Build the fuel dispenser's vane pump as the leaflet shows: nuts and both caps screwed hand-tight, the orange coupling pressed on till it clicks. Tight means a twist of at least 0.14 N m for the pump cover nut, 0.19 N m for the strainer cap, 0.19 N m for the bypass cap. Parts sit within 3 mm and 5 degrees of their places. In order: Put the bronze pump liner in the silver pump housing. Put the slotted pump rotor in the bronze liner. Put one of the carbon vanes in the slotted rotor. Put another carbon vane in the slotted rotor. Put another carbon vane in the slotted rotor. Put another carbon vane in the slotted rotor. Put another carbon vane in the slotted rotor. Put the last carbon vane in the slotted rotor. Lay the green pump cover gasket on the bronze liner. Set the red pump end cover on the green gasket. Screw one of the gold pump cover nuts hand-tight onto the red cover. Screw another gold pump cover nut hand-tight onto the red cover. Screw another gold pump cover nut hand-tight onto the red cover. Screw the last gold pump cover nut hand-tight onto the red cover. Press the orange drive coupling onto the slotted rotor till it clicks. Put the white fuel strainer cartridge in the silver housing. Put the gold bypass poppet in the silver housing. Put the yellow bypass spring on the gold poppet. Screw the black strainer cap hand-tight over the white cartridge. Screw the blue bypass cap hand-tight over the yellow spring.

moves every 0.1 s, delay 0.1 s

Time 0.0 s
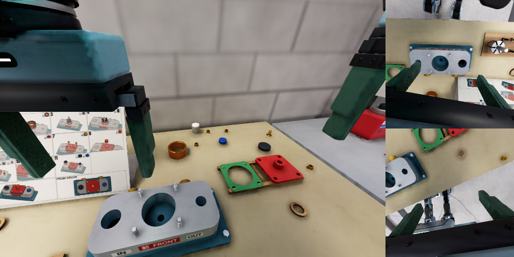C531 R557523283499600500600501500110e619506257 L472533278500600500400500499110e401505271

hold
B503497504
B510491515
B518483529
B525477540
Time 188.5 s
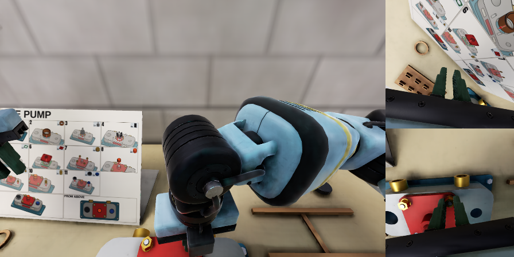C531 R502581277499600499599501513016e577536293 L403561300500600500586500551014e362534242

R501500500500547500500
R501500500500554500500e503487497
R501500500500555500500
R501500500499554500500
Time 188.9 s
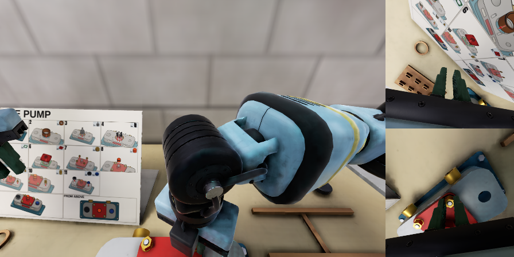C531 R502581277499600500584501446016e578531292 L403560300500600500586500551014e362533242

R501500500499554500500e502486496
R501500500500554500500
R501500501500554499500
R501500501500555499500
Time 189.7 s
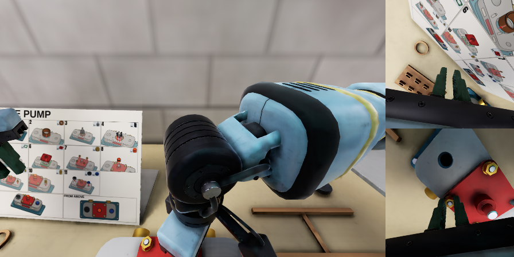C531 R502581277499600499441499419016e578520288 L403560300500600500586500551014e362533242

R501500501500555499500
R502500501499554499500e499482492
R502500501500554500500
R502500501500555499500
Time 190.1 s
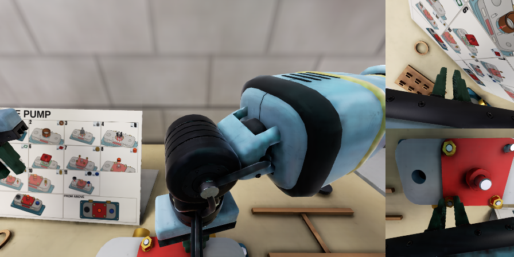C531 R502581277499600499401499489016e578513286 L403560300500600500586500551014e362533242

R502499502500547499500
R502499502500526499500
hold
hold
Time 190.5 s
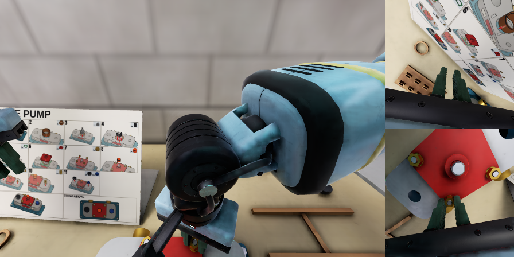C531 R502581277499600499408500540018e577508283 L403560300500600500586500551014e362533242

R501499500500501500508
hold
hold
hold
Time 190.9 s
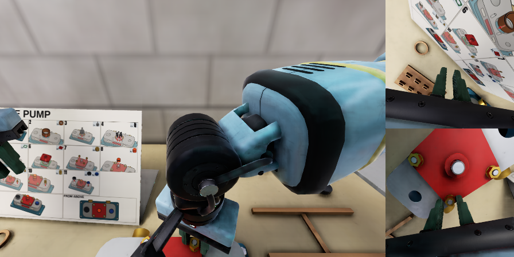C531 R502580277499600499409499541026e577508283 L403560300500600500586500551014e362533242

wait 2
R500493500e502502501
R502485502500498500508e505505502
R509482511500485500500e513509502
R518483522500470499500e521515503
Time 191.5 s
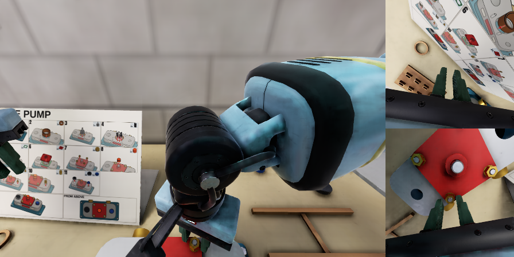C531 R502577278499600499408500539032e578509283 L403561300500600500586500551014e362533242

R525489531500462499500e526523504
R528497535500459500500
R529501536500458500500
R530502537501457499500
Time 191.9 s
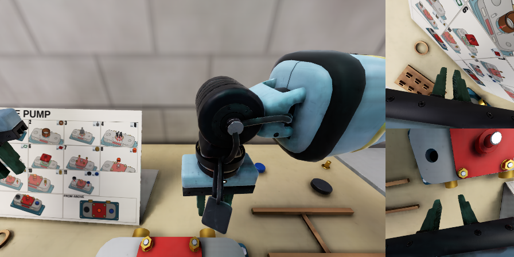C531 R512572290499600499401499488034e589518284 L403560300500600500586500551014e362533242

R530504537501457499500
R530506537500457499500
R530507537500457499500e515513497
R528507535500458500500
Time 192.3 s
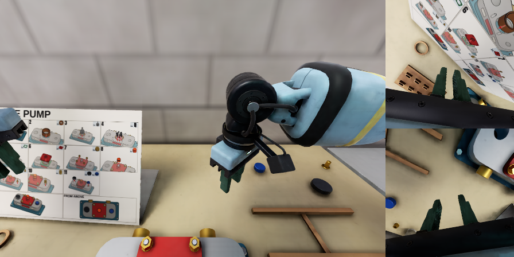C531 R525574306500600499429500430034e598527284 L403560300500600500586500551014e362533242

R528507535500459500500
R528509535500459500500
R527509535501459500500
R528510534501459499500
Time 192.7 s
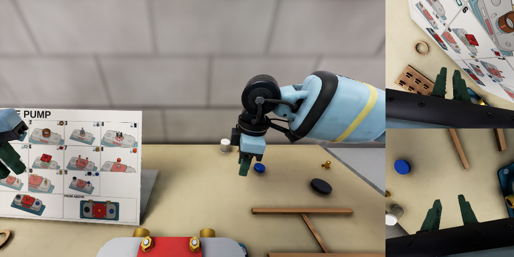C531 R538578322500600499483499401034e603533283 L403561300500600500586500551014e362534242

R528511533500459499500
R527512534500459500500e501506501
R526515534500459500500
R526516532500459499500
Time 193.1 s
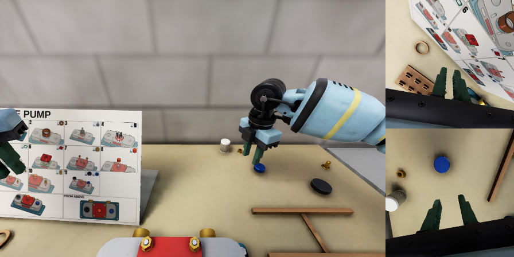C531 R550583337500600500544500410034e604537283 L403560300500600500586500551014e362533242

R521518526500464499500
R514518519501472500500
R508513510501482500500
hold
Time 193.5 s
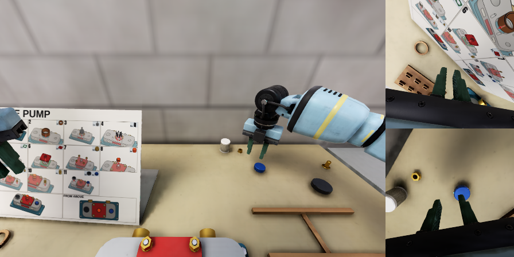C531 R559590349500600500583500444034e602541285 L403560300500600500586500551014e362533242

R500500501
hold
hold
hold
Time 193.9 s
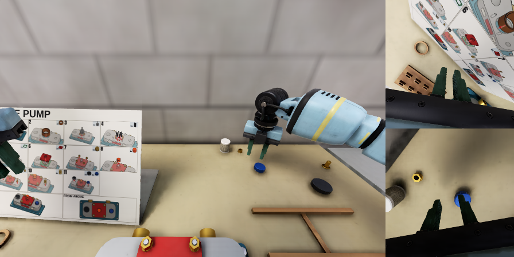C531 R560591350500600500586500450034e602542285 L403560300500600500586500551014e362533242

B500501500
B505506500
B512513500
B516517500
B514515500
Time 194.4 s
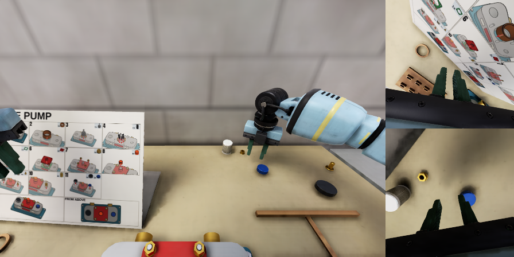C530 R560591350500600501586501450034e603542285 L403560300500600501586500551014e363533241

B507508500
hold
hold
hold
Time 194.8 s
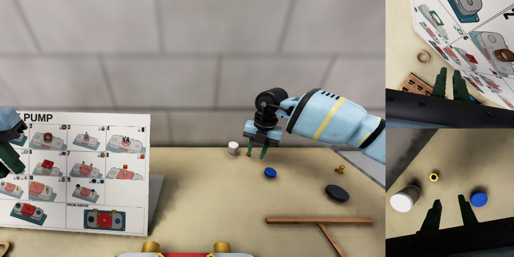C531 R560591350500600501586500450034e602542285 L403560300500600500586500551014e362533242

hold
hold
hold
hold
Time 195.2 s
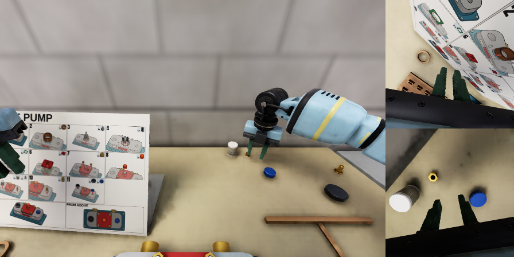C531 R560591350500600501586500450034e602542285 L403560300500600500586500551014e362533242

hold
R499502514
R499503527
R499507529
R499509525500499499500
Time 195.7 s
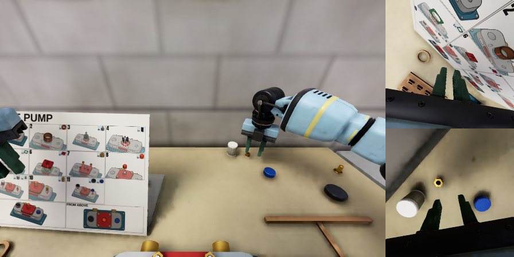C531 R560592356500600500586501450034e596542288 L403560300500600500586500551014e362533242

R500506515
R500502505
hold
hold
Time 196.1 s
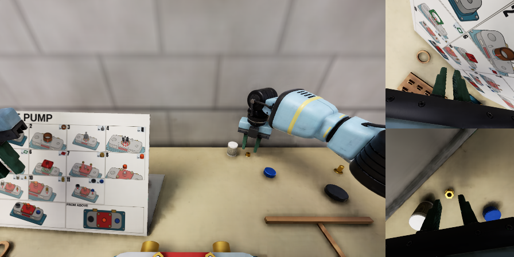C531 R559594362500600500587500451034e588544291 L403560300500600500586500551014e362533242

R501508501500494500500
R501515502500488500500
R501517502500490500500
R501515501500495500500
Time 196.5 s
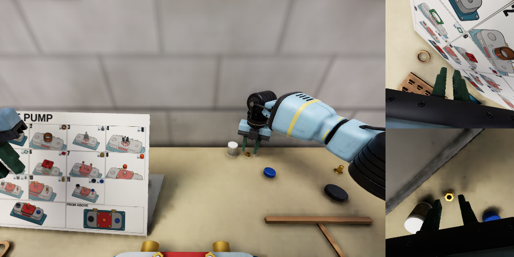C531 R560598363500600500591500458034e588545291 L403560300500600500586500551014e362533242

R500510501
hold
hold
R500500499500500500466
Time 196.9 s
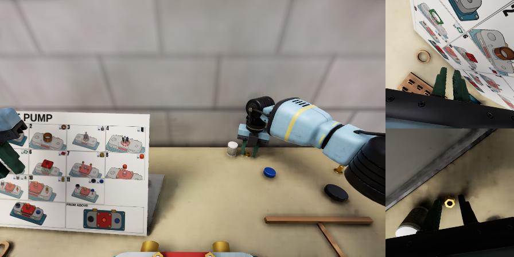C531 R560602363500600500593500463034e587547291 L403560300500600500586500551014e362533242

hold
R500500500
hold
hold
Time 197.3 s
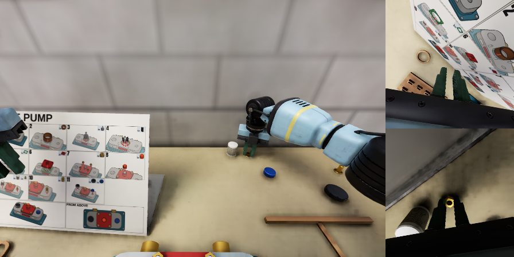C531 R560602363500600500593500463016e588547291 L403560300500600500586500551014e362533242

hold
R495491494500496500500
R489483487500491500500
R482480478500484500500
R474481469499478501500
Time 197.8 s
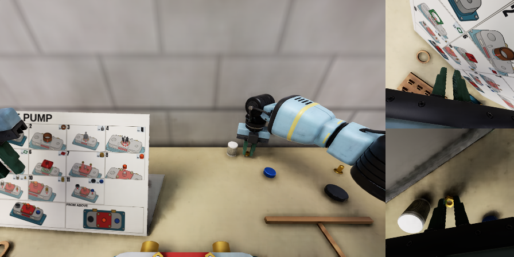C531 R558598360500600501595500469016e590546290 L403560300500600500586500551014e362533242

R471482465499476501500
R470482464499476500500
R469483463499475500500
R469483463499475500500
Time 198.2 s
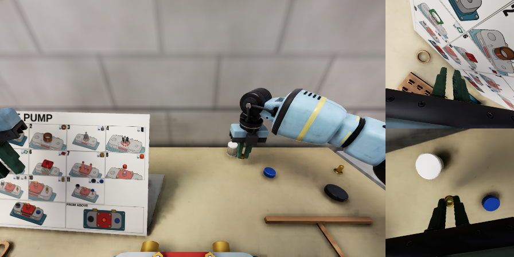C531 R546590346500600501600500503016e596542288 L403560300500600500586500551014e362533242

R470484464499476500500
R468484463499475501500e495489501
R469484463499475500500
R469484463499475500500
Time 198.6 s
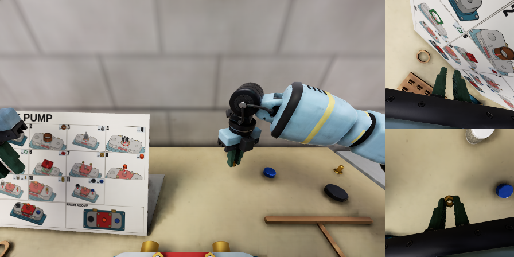C531 R532583330499600500591501540016e596538287 L403560300500600500586500551014e362533242

R469485463499475500500
R469485464499476500500
R469485463499476500500
R469486463499475500500
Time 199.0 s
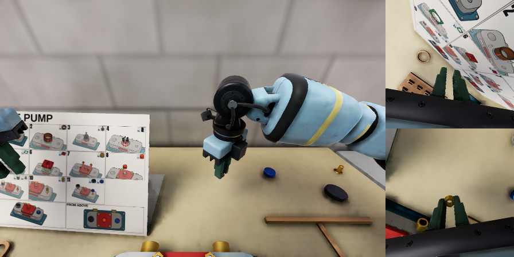C531 R519576313499600500570501571016e590535289 L403560300500600500586500551014e362533242

R469487464499476501500
R471489466500478501500e477489503
R476492471500481500500e481490502
R483497479499486500500e485496502
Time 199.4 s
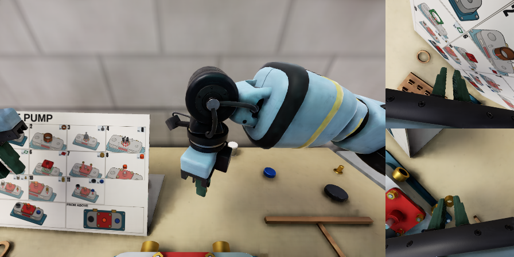C531 R505570297499600499540501592016e581531291 L403560300500600500586500551014e362533242

R491499490e491502502
Re496502501
R500500501500500500500
hold
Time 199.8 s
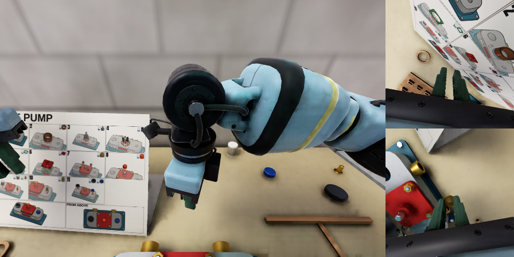C531 R501569291499600498528502596016e576530291 L403560300500600500586500551014e362533242

B499500500
B492504500
B479511500
B466518500
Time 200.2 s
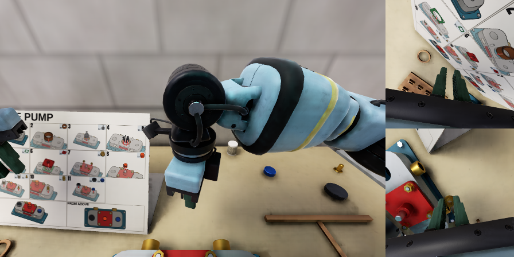C531 R501569292499600498528502596016e576530291 L403560299500600500586500551014e362533242

R498498495 B457522500
B453524500
B456523500
B463519500
